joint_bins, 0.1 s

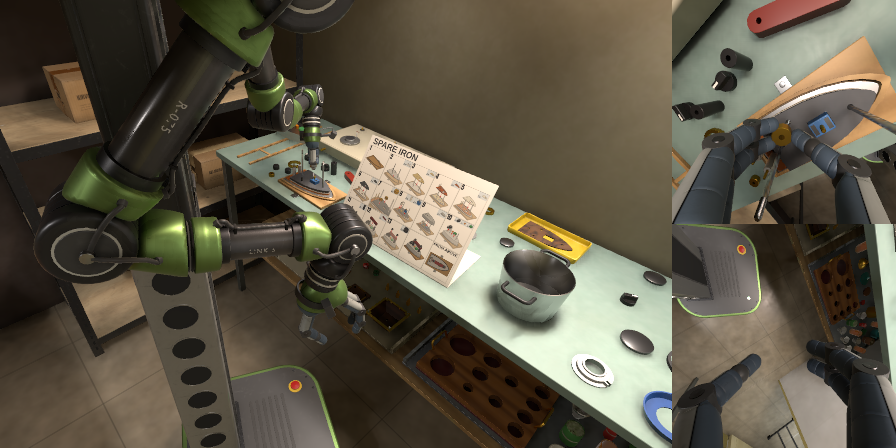R joints -3 -48 130 0 -104 1, 161 -216 152, 31 1 -95, 95 4 31, 49, tips 0 -34 146, 12 32 147, -12 32 147. L joints 57 13 72 12 -113 18, 334 571 92, 10 15 -98, -27 -95 -17, 14, tips 0 16 145, 12 -14 146, -12 -16 146. Torso joints 827. Base. Camera -28 -694 775, 28 76 -59, 95 -31 4

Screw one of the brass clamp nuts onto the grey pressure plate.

128 128 128 128 128 128 100 128 128 128 128 128 128 128 128 128 124 129 125 113 128 107 0 128 128 128 128 128 128 128 128 128 128 128 128 128
